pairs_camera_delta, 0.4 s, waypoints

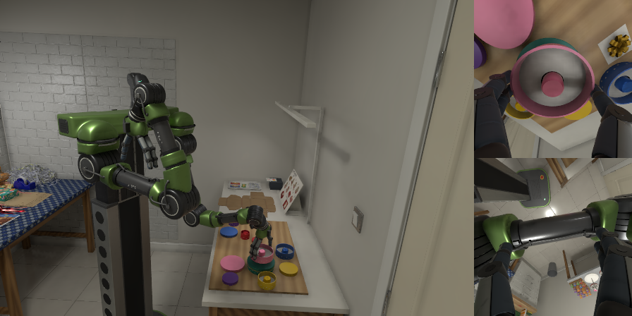R -342 7 975, -5 96 27, 85 18 -49, 126, tips 0 -75 146, 12 74 147, -12 74 147. L 128 475 1449, -4 96 27, 72 -16 68, 113, tips 0 65 146, 12 -65 146, -12 -65 147. Base. Camera 1742, 4 -96 -27

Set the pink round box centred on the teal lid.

R: position x=+0 y=+0 z=+0 | L: position x=-3 y=+11 z=-3 rotation rx=-0.3 ry=+0.0 rz=+0.2 grip=-15 thumb thumb_x=+0 thumb_y=-8 thumb_z=+2 index index_x=+0 index_y=+9 index_z=+2 middle middle_x=+0 middle_y=+8 middle_z=+2 | base forward=+0 left=+0 turn_left=+0.0
